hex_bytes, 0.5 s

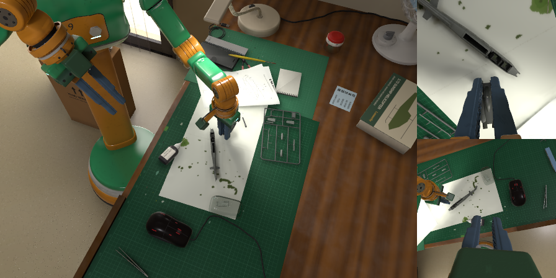R -171 532 407, 49 87 -11, -59 23 -78, 16. L 68 870 557, 6 100 7, -73 0 68, 12. Camera 898, 2 85 53, 100 -2 0

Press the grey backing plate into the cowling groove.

7FF7FB800800800800CD97A48027D27FAB12754E2A
